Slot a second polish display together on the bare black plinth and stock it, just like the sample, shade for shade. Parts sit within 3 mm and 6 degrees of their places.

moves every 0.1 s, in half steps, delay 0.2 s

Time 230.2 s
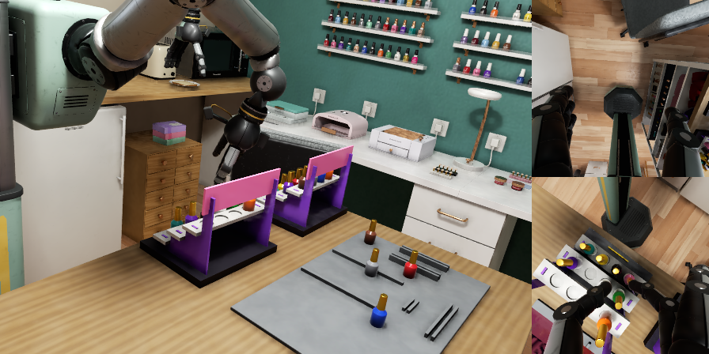C520 R497589502468595499489498599024t500478645i523598633m500520647r477601631e480491450 L446560653499600500579500439126t500576645i523426647m500426647r477426647e373480630

R596478524500442500500i500502498e548458619
R599484518498440498500e535454631
R601492514498436496500e531466631
R604500508500434498500e528484620
R605506500500434498500e529504598
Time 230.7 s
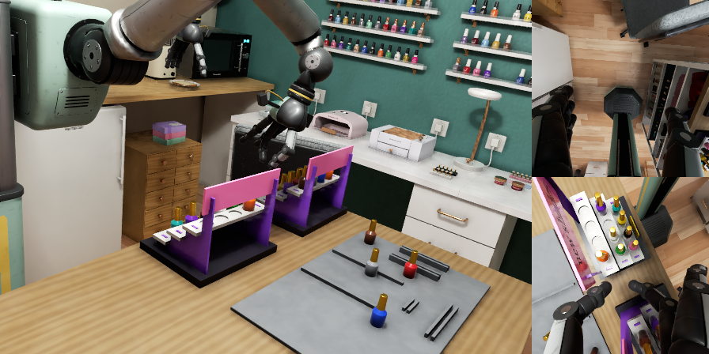C520 R524582509472594480439498579024t500478645i523596635m500520647r477601631e492480482 L446560653499600500579500439126t500576645i523426647m500426647r477426647e373479630

R604510492500434496500e530522570
R602514486500434496500i500505496e531532548
R601516478500432496500e532538534
R600520474500434496500e532542518
R599524467500434496500i500504496e529542508
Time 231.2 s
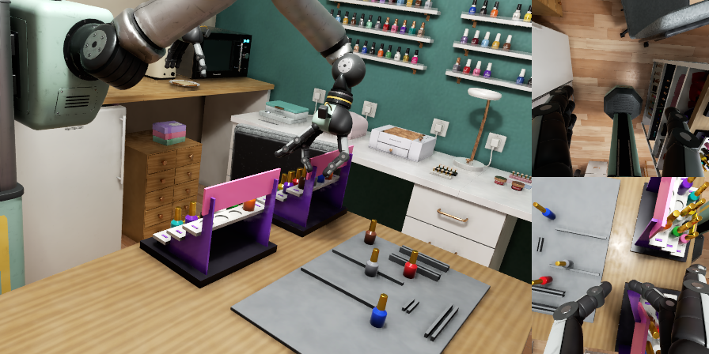C520 R554585509489594468404498528024t500478645i523597634m500520647r477601631e500485500 L446560653499600500579501439126t500576645i523426647m500426647r477426647e373479630

R598528459500434496500i500503497e524536503
R596532453500434496500i500503497e520534500
R595534447500436496500e521538492
R591538442501438494500
R586540440501440494500
